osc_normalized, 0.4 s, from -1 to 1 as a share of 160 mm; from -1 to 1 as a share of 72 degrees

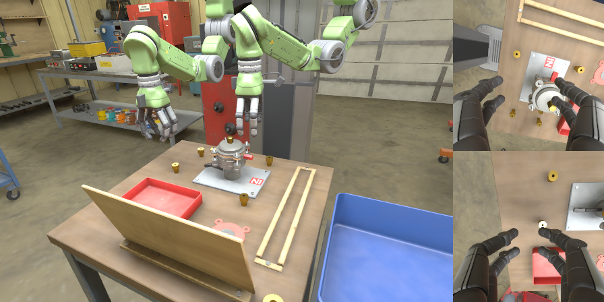R 452 -216 947, 0 0 -100, 0 100 0, 32, tips 18 -24 146, 18 24 147, -18 24 146, -18 -24 146. L 349 39 975, 0 0 -100, 97 22 0, 85, tips 19 50 146, 18 -50 147, -18 -50 146, -18 50 147. Base. Camera 975 296 1251, -78 -42 -47, -45 89 -5

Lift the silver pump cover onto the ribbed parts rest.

[0.000, 0.000, 0.000, 0.000, 0.000, 0.000, 0.49, 0.000, 0.000, 0.000, 0.000, 0.000, 0.000, 0.000, 0.000, 0.000, 0.000, 0.000, 0.000, 0.213, -0.121, 0.072, 0.000, -0.001, 0.583, -0.35, 0.000, 0.000, 0.000, 0.000, 0.000, 0.000, 0.000, 0.000, 0.000, 0.000, 0.000, 0.000, 0.000, 0.000, 0.000]
